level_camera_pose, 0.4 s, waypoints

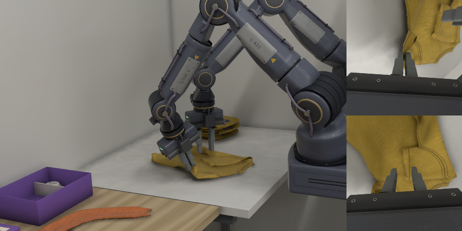R 73 524 1730, 0 100 0, 92 0 38, 30. L 20 536 1606, 31 89 34, 80 -43 42, 4. Base. Camera 1362, -1 23 97, 100 5 0
R518631683500600500592500538030 L505634651531589534580457542004 B500500500

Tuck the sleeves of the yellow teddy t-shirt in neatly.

R489628694494600506573501569030 L505634651531589534580457542005
